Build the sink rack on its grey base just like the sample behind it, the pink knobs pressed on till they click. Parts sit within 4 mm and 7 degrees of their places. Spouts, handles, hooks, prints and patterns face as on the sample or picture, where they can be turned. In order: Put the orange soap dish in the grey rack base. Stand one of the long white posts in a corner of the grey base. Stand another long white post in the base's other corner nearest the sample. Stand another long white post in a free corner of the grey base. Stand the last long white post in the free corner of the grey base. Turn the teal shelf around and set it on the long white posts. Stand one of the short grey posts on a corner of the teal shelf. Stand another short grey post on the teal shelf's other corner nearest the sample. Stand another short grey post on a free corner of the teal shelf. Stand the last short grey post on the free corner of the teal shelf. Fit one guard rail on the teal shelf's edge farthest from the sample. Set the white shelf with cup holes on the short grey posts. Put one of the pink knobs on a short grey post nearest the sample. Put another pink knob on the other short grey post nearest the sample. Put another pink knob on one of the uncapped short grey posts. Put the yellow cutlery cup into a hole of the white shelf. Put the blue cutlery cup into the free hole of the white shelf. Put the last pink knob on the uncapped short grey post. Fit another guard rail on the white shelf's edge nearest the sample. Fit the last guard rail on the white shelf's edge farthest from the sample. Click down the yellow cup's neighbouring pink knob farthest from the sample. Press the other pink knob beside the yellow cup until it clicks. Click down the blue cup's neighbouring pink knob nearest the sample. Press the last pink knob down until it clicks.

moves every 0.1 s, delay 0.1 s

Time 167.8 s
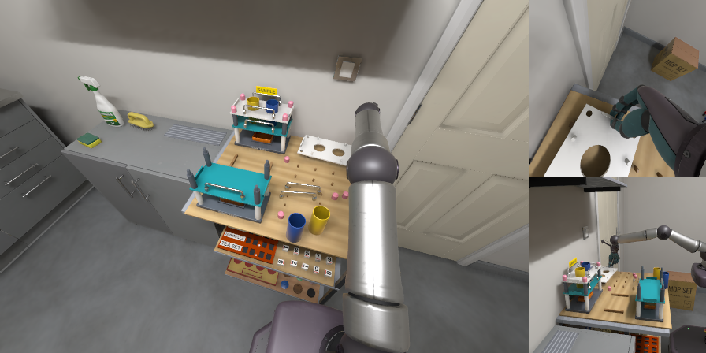C548 R602653419479592534586534463001t515538624i523553625m506555625r491541558l479538554e556580327

hold
hold
R501492499
R501484499
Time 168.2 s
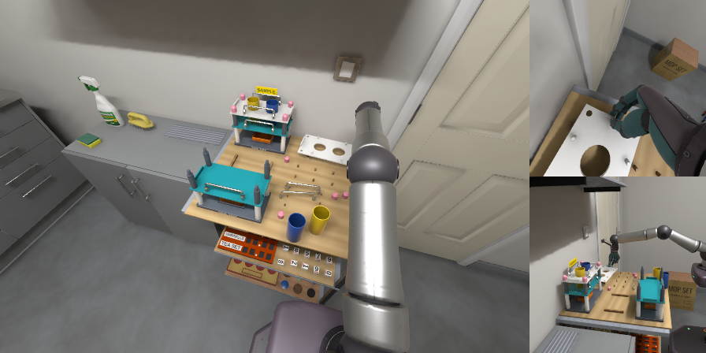C548 R602652419479592534586534463001t515538624i523553625m506555625r491541558l479538554e556579327

R501470499500499501500
R500457498
R500443498
R498435496501499501500
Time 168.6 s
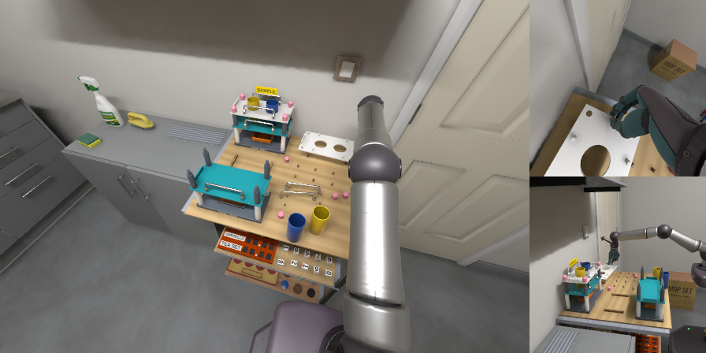C548 R602645419479592534587534463001t515538624i523553625m506555625r491541558l479538554e557578326

R491433488
R481437478501498502500
R470448466
R461461457500498501500
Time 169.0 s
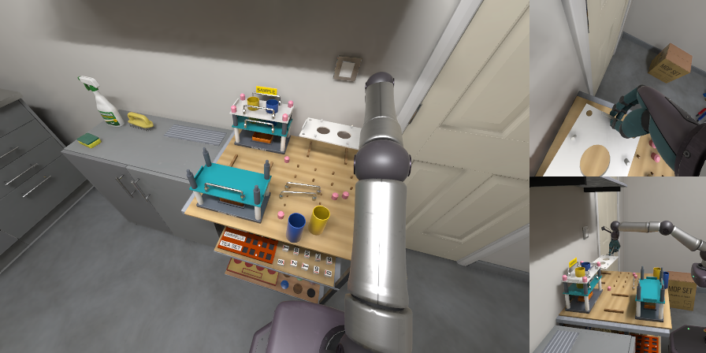C548 R600625416478591534587534464001t515538624i523553625m506555625r491541558l479538554e556570322

R455474450500498501500
R451483447500498501500
R449488446499498501500
R448490448499498501500
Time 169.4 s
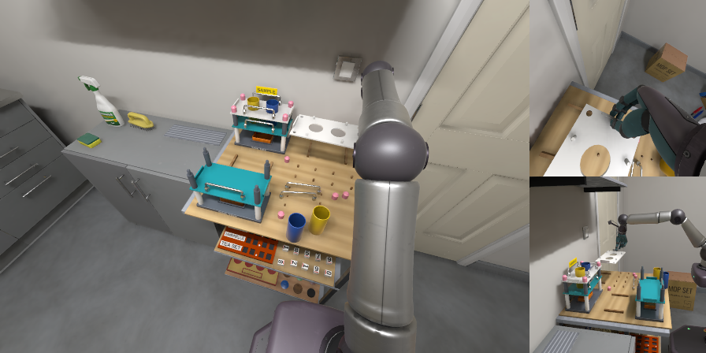C548 R587615403477591534587535466001t515538624i523553625m506555625r491541558l479538554e545552308

R446490450499498501500
R444490452500498502500
R442490454500498502500
R441490456500497502500
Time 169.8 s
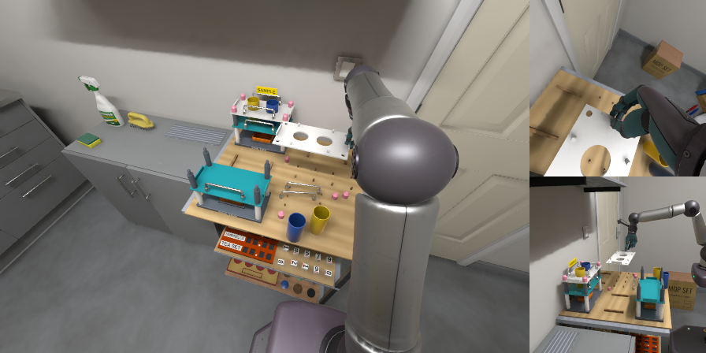C548 R570612388476591533588535468001t515538624i523553625m506555625r491541558l479538554e537540292

R439490460
R437490463
R435490468499498501500
R433490471
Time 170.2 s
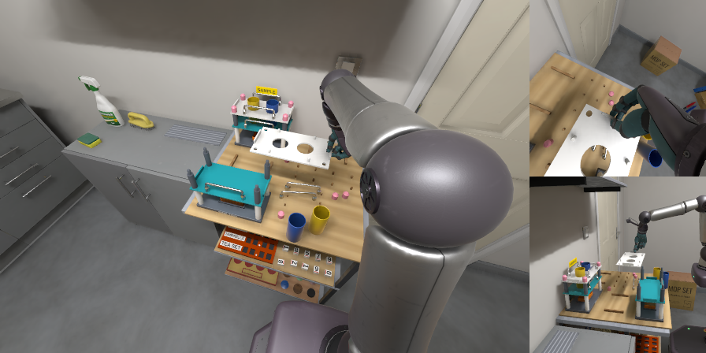C548 R551609375474591533588536470001t515538624i523553625m506555625r491541558l479538554e534534278

R432490475500498501500
R430490478500498501500
R430490480500498502500
R430492481500498502500
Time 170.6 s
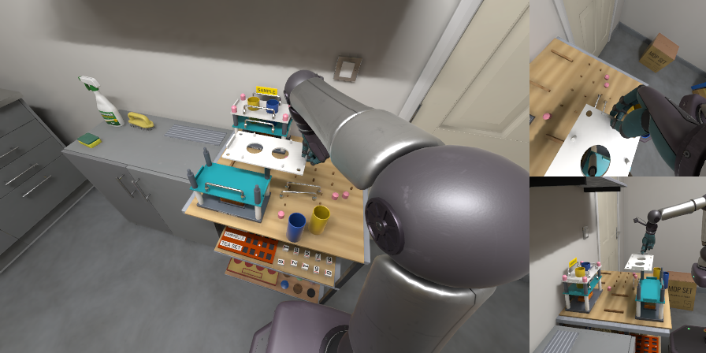C548 R529606368474591532589536471001t515538624i523553625m506555625r491541558l479538554e532532271

R434498482
R441505483
R457511487500499501500
R474513491
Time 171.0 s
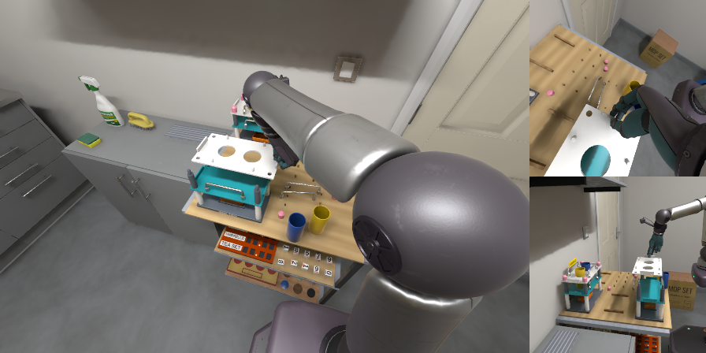C548 R508605362472591531589536473001t515538624i523553625m506555625r491541558l479538554e528533270

R488512495
R496509498
R499505499
hold
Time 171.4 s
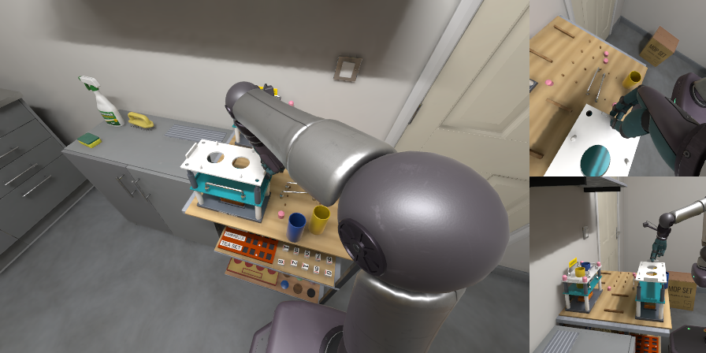C548 R502609361472591531589536473001t515538624i523553625m506555625r491541558l479538554e526533271

hold
hold
R500499498500500499500
R500499498499500498500
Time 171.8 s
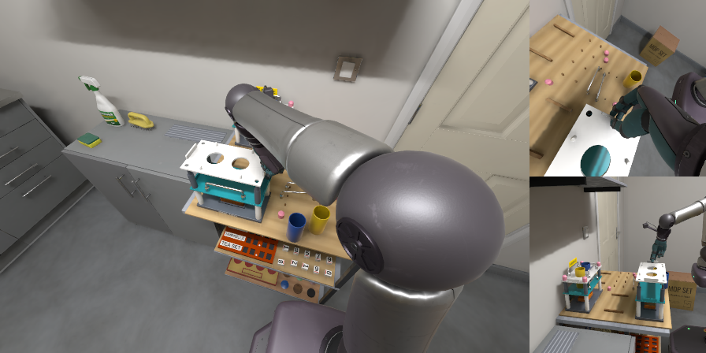C548 R501610361472591531589537473001t515538624i523553625m506555625r491541558l479538554e526533271

R500499498499500498500
R500499498499500498500
hold
R500499498500500499500
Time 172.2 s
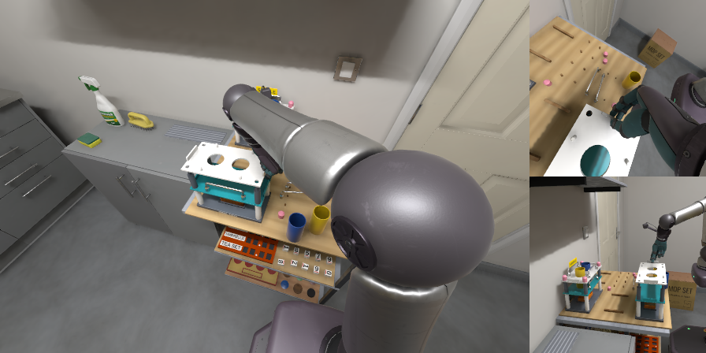C548 R501610360474592530590534473001t515538624i523553625m506555625r491541558l479538554e525534272

R500500498500500499500
R500502498500500499500
R500503499500500499500
R500504499500500499500
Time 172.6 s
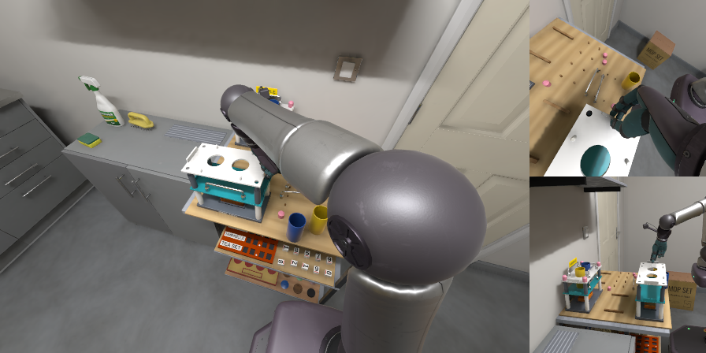C548 R501611360476592530591532473001t515538624i523553625m506555625r491541558l479538554e524534272

R500504499500500499500
hold
hold
hold
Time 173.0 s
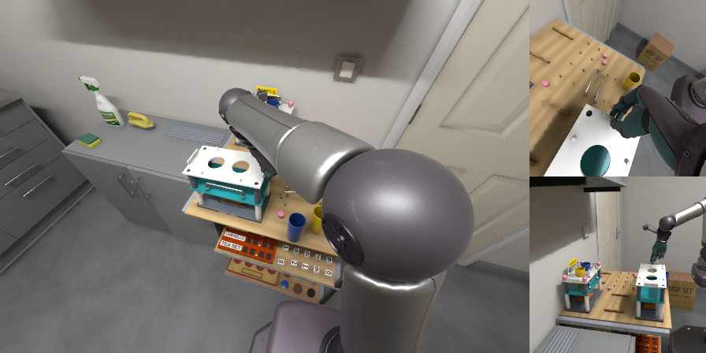C548 R501612360478593529591530472001t515538624i523553625m506555625r491541558l479538554e524534273

hold
R502500499
R502501499
R502501500
R502501500500500501500
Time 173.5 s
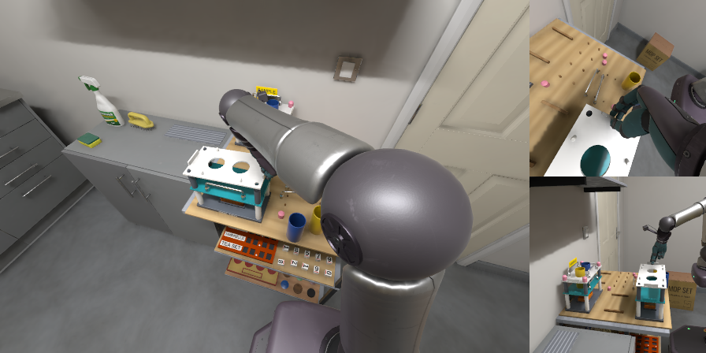C548 R501613360478593529591530472001t515538624i523553625m506555625r491541558l479538554e523534273

R502502499
R502503499
R501505498501500502500
R501506499
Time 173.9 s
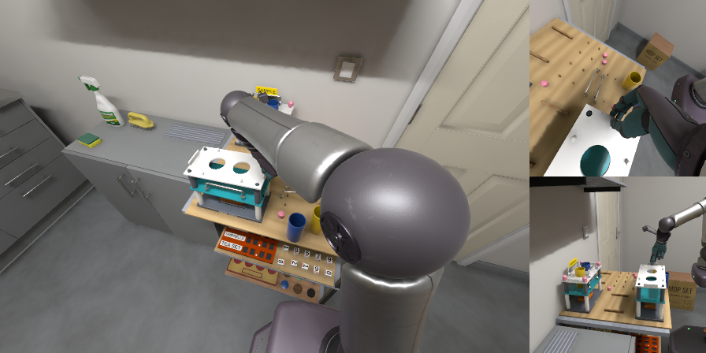C548 R502614361478593529591531472001t515538624i523553625m506555625r491541558l479538554e523535274

R501508498501500503500
R501510498501500503500
R501510498501500503500
R501509498
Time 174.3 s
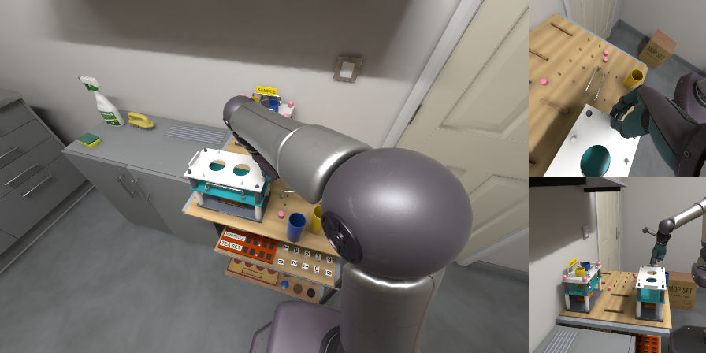C548 R501617360475592530590533473001t515538624i523553625m506555625r491541558l479538554e524534274

hold
R501503498
R501500498500500501500
hold
hold
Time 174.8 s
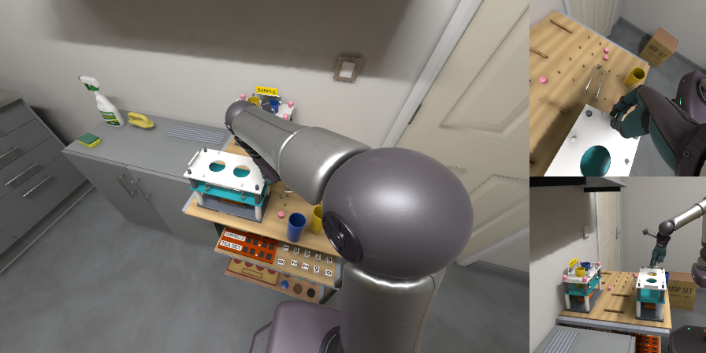C548 R501619360474592530590534473001t515538624i523553625m506555625r491541558l479538554e524534274

Rt502520492i498491496m499491495
R500499499t501507498i499497499m500497499
Rt500499500i500501500m500501500
Rt500497500i500503500m500503500
R501498499t500496500i500505500m500505500
R501496499t500484500i500517500m500518500r500500502l500500503
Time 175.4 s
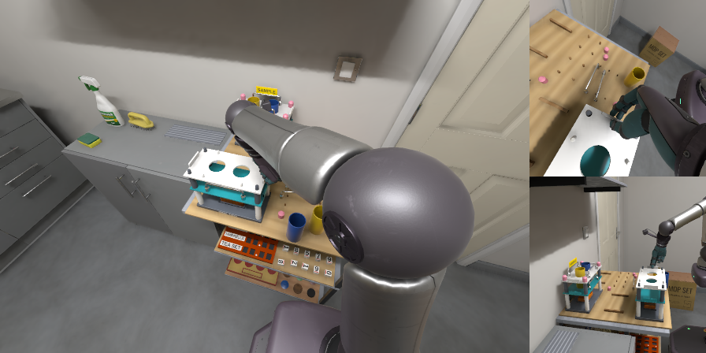C548 R501619360474592530590534473006t514535624i523556625m506557625r491541558l479538554e524534274

R501489499t500474500i500524501m500524501r499501504
R502483502t500472500i500529500m500527500r499500504
R507485516499497499500l500500501
R513491533498493498500r500500502l500500501
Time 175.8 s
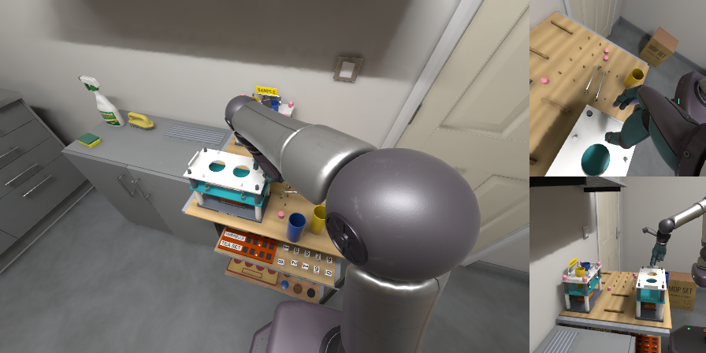C548 R501615361474592530590535473063t514508625i524585626m506586625r490541562l479538557e524534273

R518502547497487496500m500503500r500500502
R520510553496482494500r500500502l501501501
R521516554495478493500r500500502
R520518554495476492500r500500502l500501501
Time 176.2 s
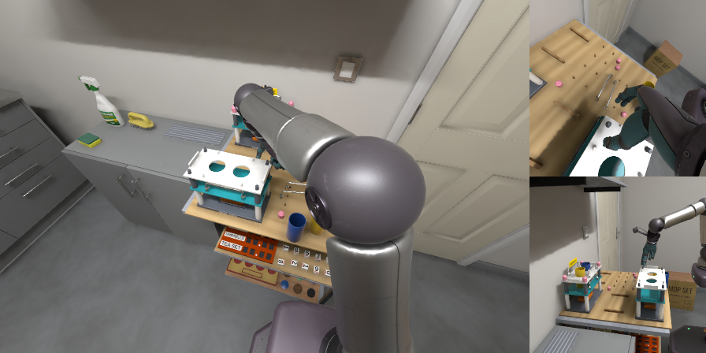C548 R506616374474594523594530484073t514502625i524590625m506591625r490541564l479538558e522538281

R520519553495475491500
R520519552496475491500l500500501
R520519552497476491500
R519519552498476491500
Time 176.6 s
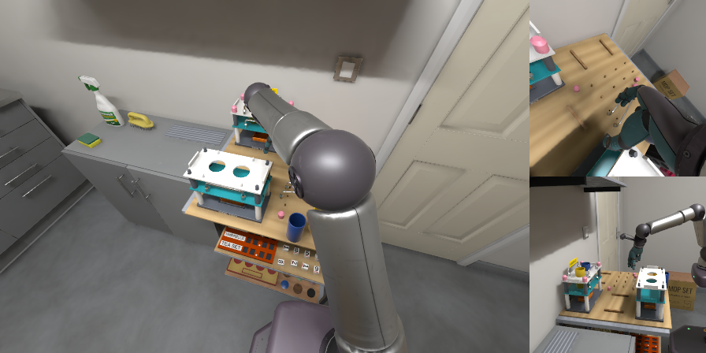C548 R513622391479597511597521509073t514502625i524590625m506591625r490541565l479539559e520546295

R519519552498476490500
R518520551499475490500
R518523549500475490500
R518527547500475490500
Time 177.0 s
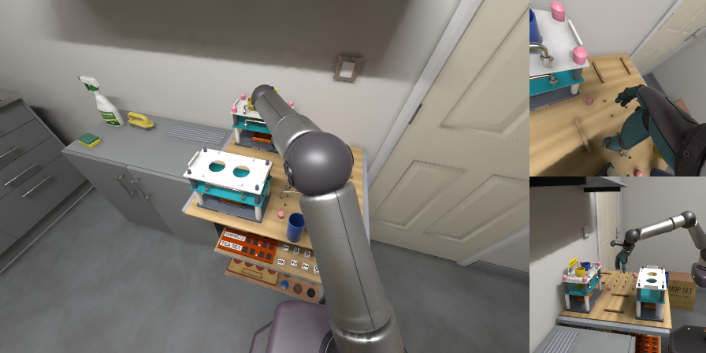C548 R519629407487599503594511534073t514502625i524590625m506591625r490541566l479539560e520555307

R515533542501475490500
R513540536501476491500
R509548526502478492500
R506552516502482493500e500520514
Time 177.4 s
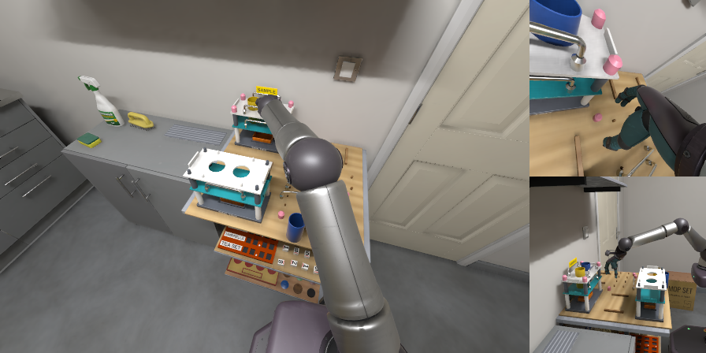C548 R524639420497600501582502557073t514502625i524590625m506591625r490541566l479539560e521565316

R503546507502487495500
R501535502
R500521500
R500513499
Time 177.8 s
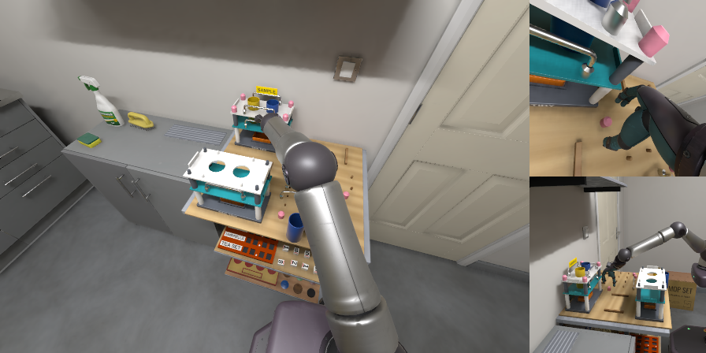C548 R525653424502600502573497568073t514502625i524590625m506591625r490541566l479539560e521570319

hold
hold
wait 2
R501497498501502501500
R501496498502505501500
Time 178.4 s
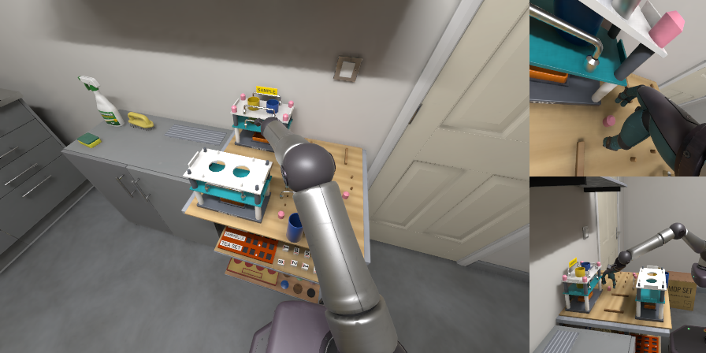C548 R525656424502600502573497568073t514502625i524590625m506591625r490541566l479539560e520571320

R501494498503510502500
R501493498505514503500
R501492498506518504500
R501492498507520505500
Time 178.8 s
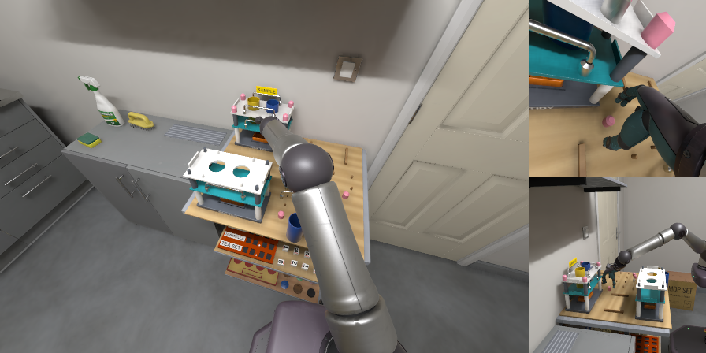C548 R525655424501600505578496562073t514502625i524590625m506591625r490541566l479539560e519572320

R501494498508521505500
R501498498508522504500
R501502497508521503500
R500505497507520503500
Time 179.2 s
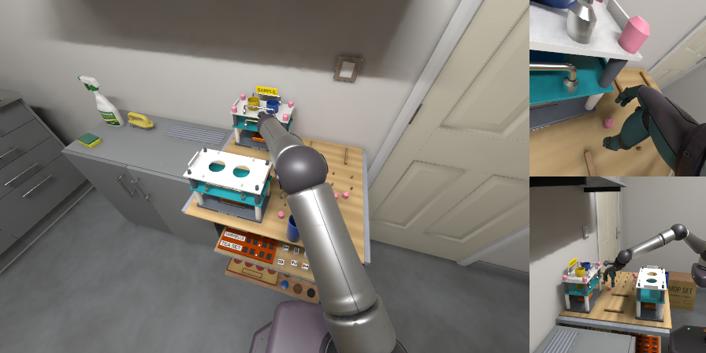C548 R525653424498599513590496543073t514502625i524590625m506591625r490541566l479539560e516573320

R500505498506515502500
R500505498504511502500
R501505498
R501504498
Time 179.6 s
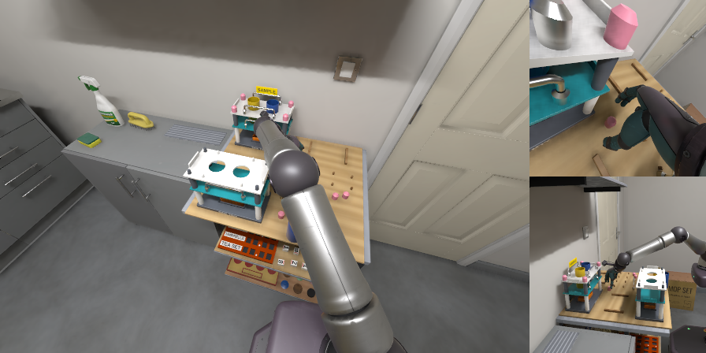C548 R525655424498598520597496525073t514502625i524590625m506591625r490541566l479539560e514576320

hold
hold
hold
hold
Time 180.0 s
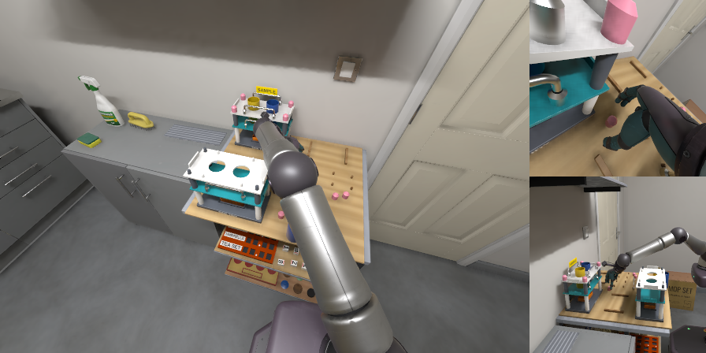C548 R525656423498598521597497523073t514502625i524590625m506591625r490541566l479539560e513577321

R501493499501502500500
R501486499503504500500
R500477498505509501500
R500473497508514501500
R500469497510518501500
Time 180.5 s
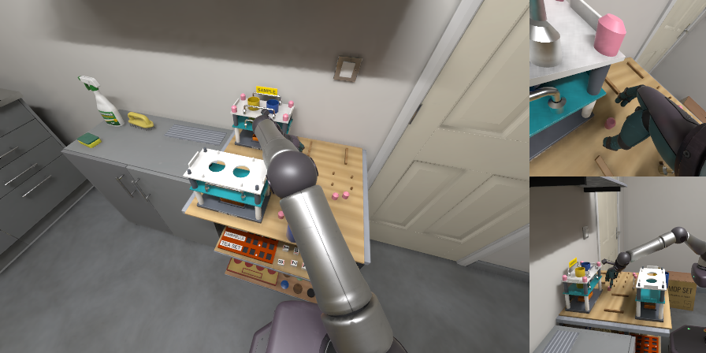C548 R525652423499597524598496517073t514502625i524590625m506591625r490541566l479539560e513576320

R500466497511521501500
R499464497512522500500
R499464497512523499500
R499466497512522499500
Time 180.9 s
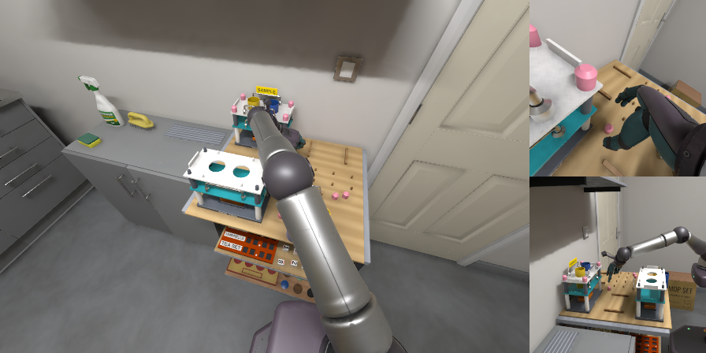C548 R525642423505594535600496495073t514502625i524590625m506591625r490541566l479539560e511576319

R498468498511520498500
R499475497508515498500
R499482498505510499500
R500491498503505499500
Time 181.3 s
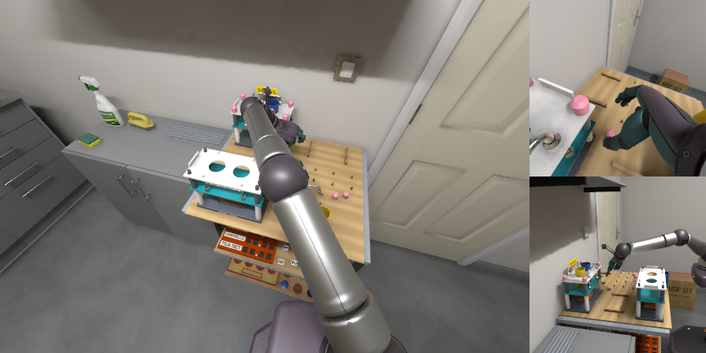C548 R525632423515589543597496474073t514502625i524590625m506591625r490541566l479539560e509579320

R501497498
R501501498501501500500
hold
hold
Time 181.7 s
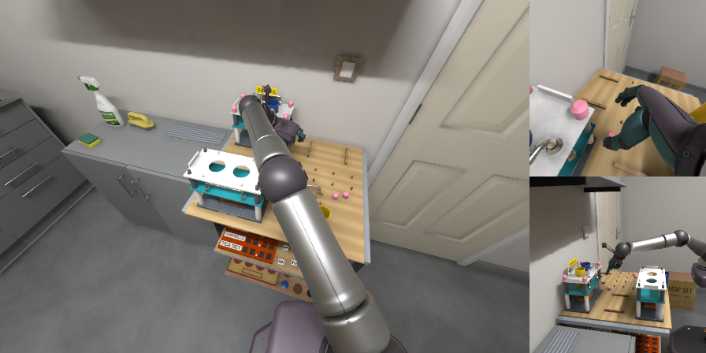C548 R525631423517588544596496471073t514502625i524590625m506591625r490541566l479539560e509580320

hold
R501499499
Re506501503
Re510500505
Re514498505
Re514498506
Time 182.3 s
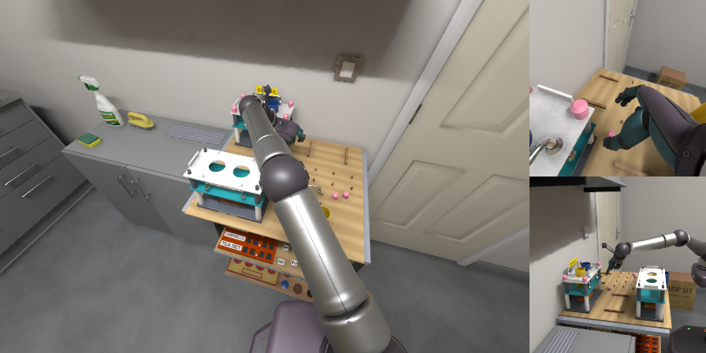C548 R525631423517588544596496471073t514502625i524590625m506591625r490541566l479539560e510580320

hold
hold
hold
hold
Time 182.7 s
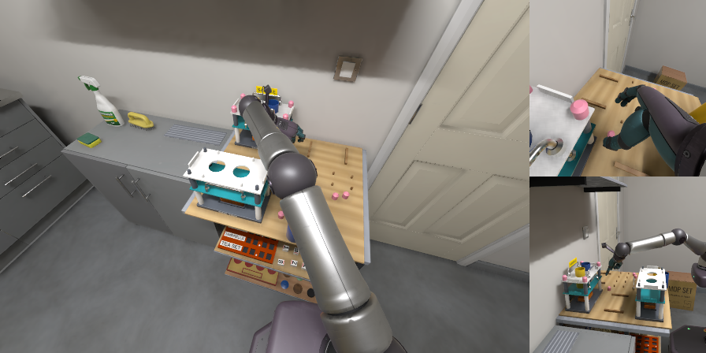C548 R525631423517588544596496471073t514502625i524590625m506591625r490541566l479539560e513579322

hold
R501500498500498500500t501506500i500492500m500493500e504497500
R501501498499494500500t501511500i500487500m500488500
R502504498498489500500t500511500i500488500m500488500
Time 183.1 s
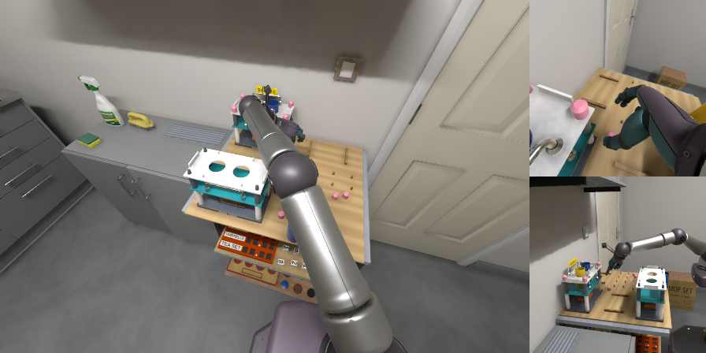C548 R525631423516588544596496472065t515506625i524585625m506587625r490541566l479539560e514578322

R502508498497484501500t500510500i500495500m500495500
R503510498496480501500t500503500i500496500m500495500
R503511498496477501500t500503500i500498500
R503511498496475500500t500502500m500498500
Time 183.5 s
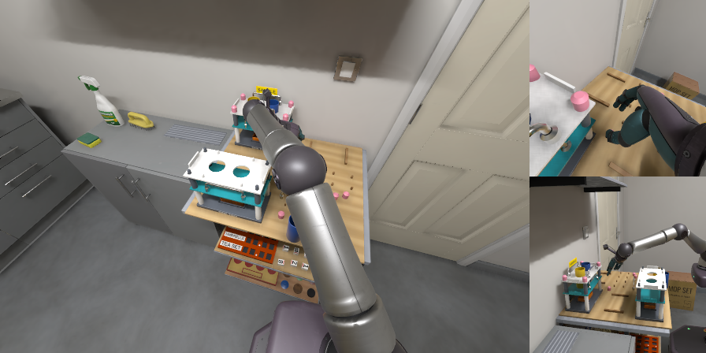C548 R525634423508590543599496489046t515516625i524576625m506577625r490541566l479539560e516572319

R503511499496474500500t501515497i499493499m500494498r500500498l500501498
R502511499496474500500t500505500i500497500m500497500r500499500l500501500
R502511499496474499500t500498500i500501500m500501500l500500501
R502511499496474499500m500503501
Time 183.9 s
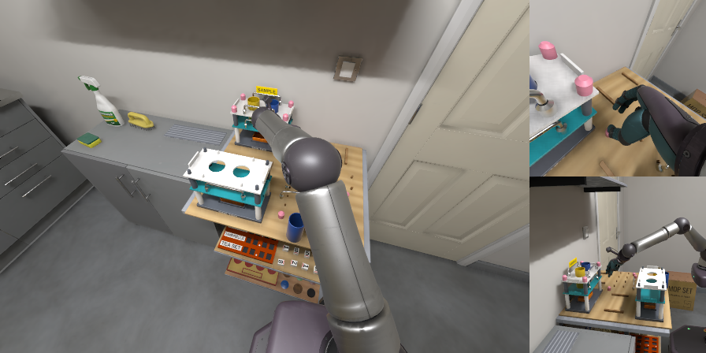C548 R525638423497592540599496516033t516524624i523572625m506572625r490540565l478539559e520564315

R502511499495474499500r500500501
R502510499496475498500
R502510499496475498500
R502510499496475498500
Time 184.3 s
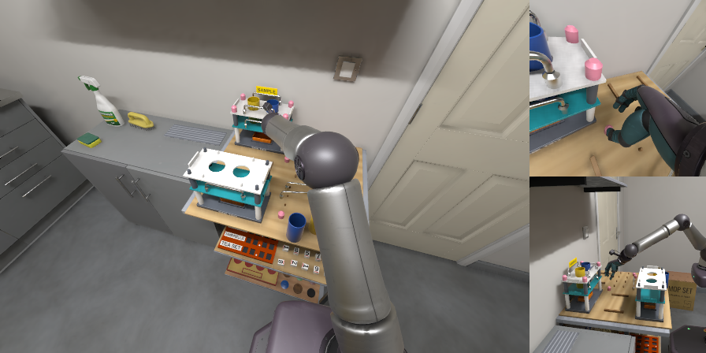C548 R525642423488594533590496543041t515519624i523575625m506575625r490540566l478539560e525560313

R502511500496474498500
R502511500497474498500
R502511500497474497500
R502511500497474497500
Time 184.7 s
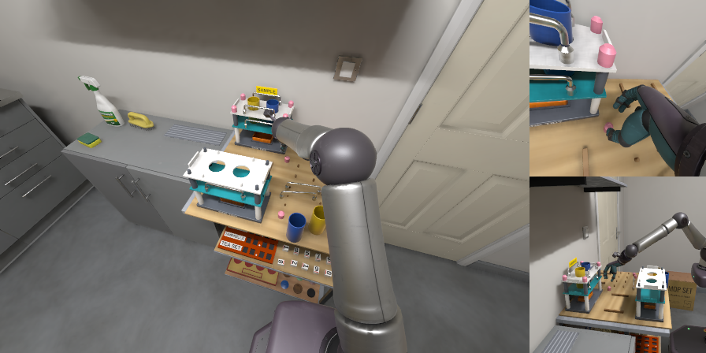C548 R525646423482595525575497566041t515519624i523575625m506575625r490540566l478539560e531558313

R501510500497475497500
R501511500498475497500e533504507
R501511500498475497500
R501511499498475496500
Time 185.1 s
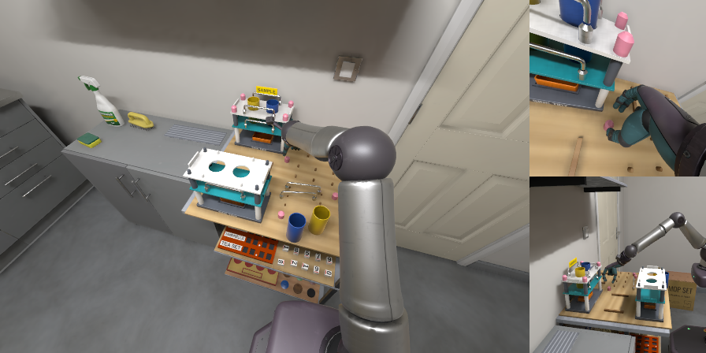C548 R525650423480597516554497584041t515519624i523575625m506575625r490540566l478539560e539558314

R501511499499477496500
R501511499499482497500
R501511499500488499500
R501509499
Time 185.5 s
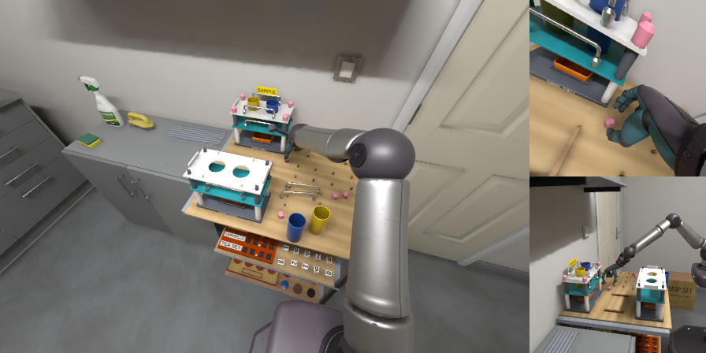C548 R525654423481598510532497595041t515519624i523575625m506575625r490540566l478539560e549560316

R500507499500497500500
hold
hold
R501500499
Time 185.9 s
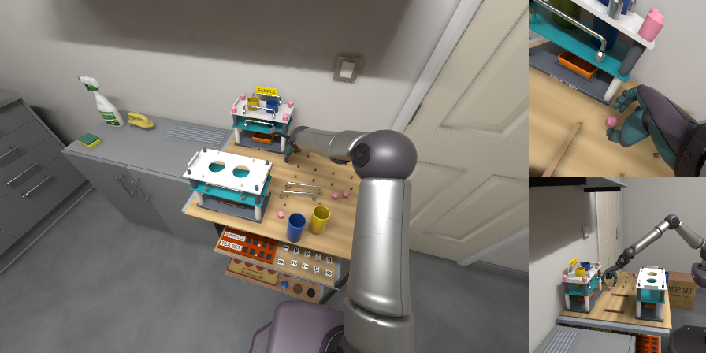C548 R525656423481598509529497596041t515519624i523575625m506575625r490540566l478539560e551562317

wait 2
R501505499
R501511500501501500500
R501515499
R500515499
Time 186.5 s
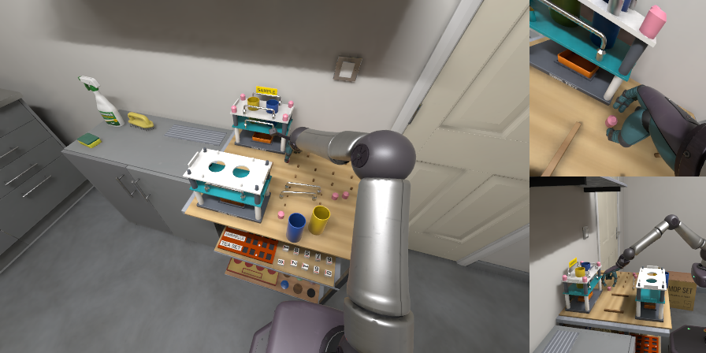C548 R526658423481598509529497596041t515519624i523575625m506575625r490540566l478539560e551563318

R501513499
R500509499
R500505499
hold
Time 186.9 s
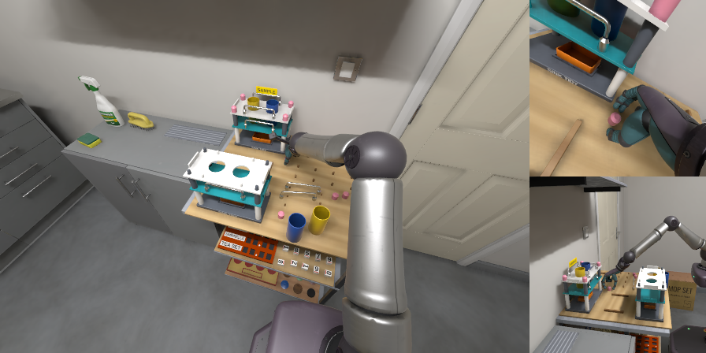C548 R525662423481598510529496596041t515519624i523575625m506575625r490540566l478539560e549564319

hold
hold
Rt500506500i500495500m500494500
R501499499t500512500i500489500m500488500
Rt500512500i500489500m500488500
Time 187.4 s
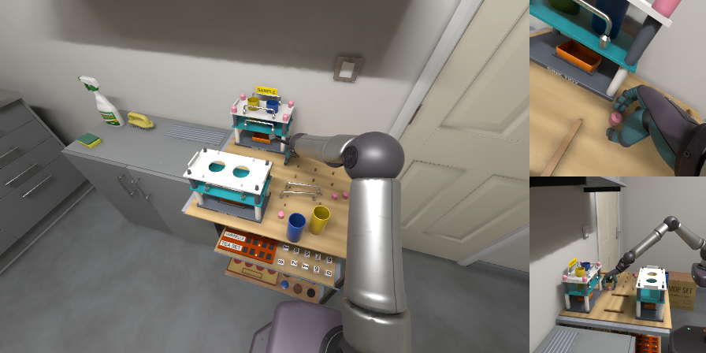C548 R525663423481598510529496595038t515520624i523573625m506573625r490540566l478539560e548565319

Rt500503500i500499500m500498500
Rt501516495i499493498m499493497r500501498l501500498
Rt503529488i498486495m499486493r500500497
R501498499t503529487i498484495m499484493r500500497l501500497
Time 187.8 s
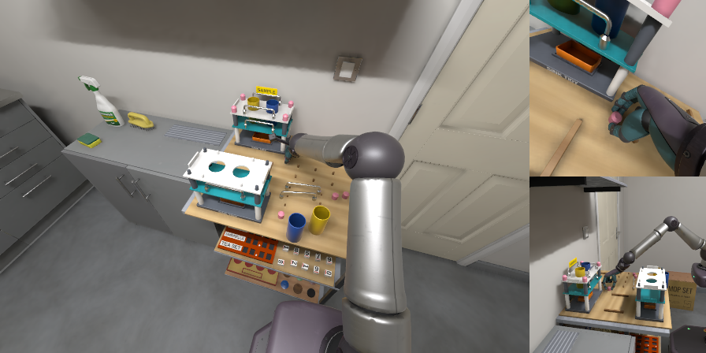C548 R525663423481598510529496596018t516532624i523564625m506564625r490540566l478539560e548565319

R501492499t502524490i499487496m500486494r500500497
R501483499t502525490i498487496m500485494r500500497l501500497
R501468499t502525489i498486495r500500497
R500454498m500486494r500500497l500501498
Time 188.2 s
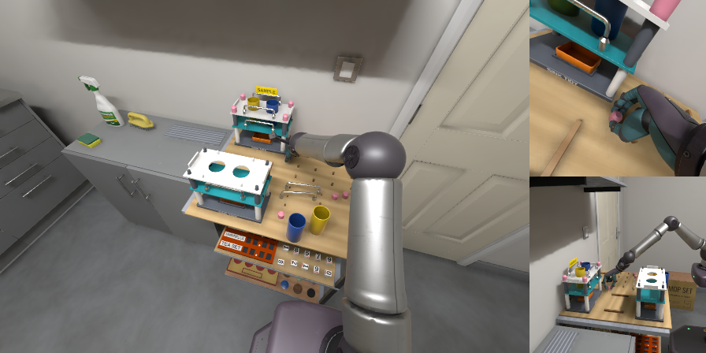C548 R526661423481598510529496595013t516534623i524562625m506563625r490540562l479539556e549564319

R500439498500499500500t502523490i498488496m500487494r500501497l500500498
R500429499500498499500t501522491i498489496m500488494l500500498
R501424499499498499500t501521492m499488495r500501498l500501498e517483481
R500422499499497499500t501520492i498490496
